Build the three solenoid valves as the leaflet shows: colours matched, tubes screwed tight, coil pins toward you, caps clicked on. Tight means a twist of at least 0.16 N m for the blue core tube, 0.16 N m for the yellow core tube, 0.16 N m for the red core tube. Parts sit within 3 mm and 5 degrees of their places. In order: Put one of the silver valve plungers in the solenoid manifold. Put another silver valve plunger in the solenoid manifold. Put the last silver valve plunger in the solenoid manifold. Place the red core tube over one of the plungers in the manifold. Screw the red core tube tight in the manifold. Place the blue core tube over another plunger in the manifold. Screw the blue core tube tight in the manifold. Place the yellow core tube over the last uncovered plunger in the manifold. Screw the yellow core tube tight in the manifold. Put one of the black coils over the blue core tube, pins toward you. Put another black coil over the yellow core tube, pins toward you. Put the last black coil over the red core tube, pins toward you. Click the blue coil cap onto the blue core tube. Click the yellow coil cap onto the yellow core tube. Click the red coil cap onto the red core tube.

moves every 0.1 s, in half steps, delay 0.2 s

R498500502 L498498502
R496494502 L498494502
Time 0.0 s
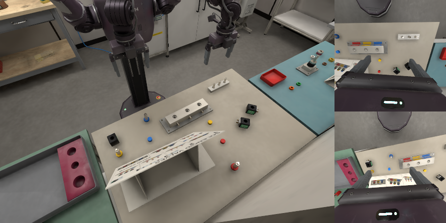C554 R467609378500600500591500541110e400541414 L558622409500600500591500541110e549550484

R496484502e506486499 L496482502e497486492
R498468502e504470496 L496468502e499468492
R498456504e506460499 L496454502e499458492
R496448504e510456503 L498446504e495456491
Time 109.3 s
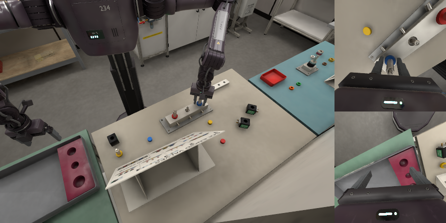C554 R370657324499600500598500518110e321558371 L543678389500600500400500508038e562572451

L500500502498386500500
L500500502498386500500
L498498502500386500500
L498498502500386500500
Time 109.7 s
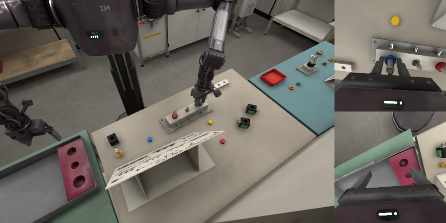C554 R370657324500600500598500518110e321558371 L543678389500600499430500428038e562572451

L500498502500388500500
L500498502498386500500
L498498502498386500500
L498500504500386502500
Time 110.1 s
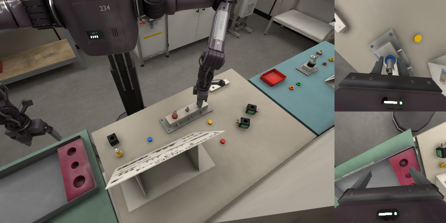C554 R370657324500600500598500518110e321558371 L543678389501600500511500401038e562572451

L498500504500386502500
L500498502500386500500
L500498502500386500500
L498500502500388500500
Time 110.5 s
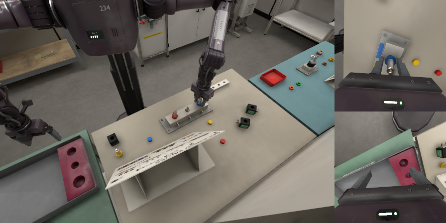C554 R370657324500600500598500518110e321558371 L543678389500600500584500445038e562572451

L498500502498396500500
L500498502498434500500
L500498502
hold
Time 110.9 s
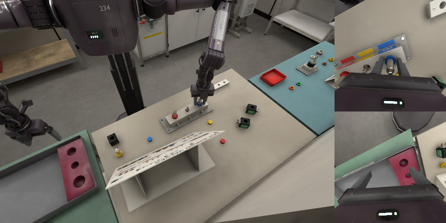C554 R370657324499600500598500518110e321558371 L543678389501600499598500521038e562572451

hold
L498498502500500500462
hold
hold
hold
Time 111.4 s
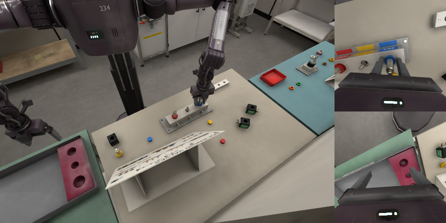C554 R370657324500600500598500518110e321558371 L543678389500600499597500525032e562572451

hold
hold
L500498502500526500500
L500498502500570500500
L500498502500598500500
